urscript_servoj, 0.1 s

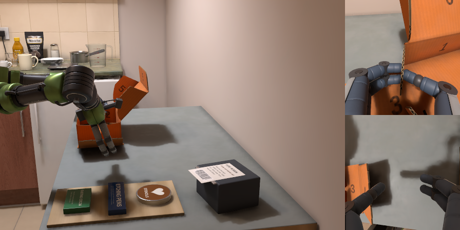R joints 29 4 99 53 -110 67, 500 -312 72, 30 16 -94, 8 -99 -14, 64, tips 0 -41 140, 12 40 141, -12 40 141. L joints 10 -18 101 66 -72 20, 494 142 40, 82 -26 -51, -33 -94 -4, 0, tips 0 7 128, 12 -8 130, -12 -7 130. Torso joints 658. Base. Camera 523 -1341 444, 15 95 -27, 99 -16 0
servoj([0.5017, 0.0732, 1.7327, 0.9234, -1.9214, 1.1768]) # right
rq_move(125) # right
set_thumb([0.000, -0.041, 0.140]) # right
set_index([0.012, 0.040, 0.141]) # right
set_middle([-0.012, 0.040, 0.141]) # right
servoj([0.1802, -0.3118, 1.7710, 1.1561, -1.2506, 0.3482]) # left
rq_move(255) # left
set_thumb([0.000, 0.007, 0.128]) # left
set_index([0.012, -0.008, 0.130]) # left
set_middle([-0.012, -0.007, 0.130]) # left
set_torso([0.658])
set_base([0.000, 0.000, 0.0000])

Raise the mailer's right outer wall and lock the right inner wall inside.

servoj([0.4940, 0.0786, 1.7184, 0.9082, -1.9176, 1.1842]) # right
rq_move(126) # right
servoj([0.1760, -0.3062, 1.7524, 1.1559, -1.2469, 0.3419]) # left
set_thumb([0.000, -0.005, 0.122]) # left
set_index([0.012, 0.004, 0.123]) # left
set_middle([-0.012, 0.008, 0.117]) # left
set_base([0.000, 0.000, -0.0002])
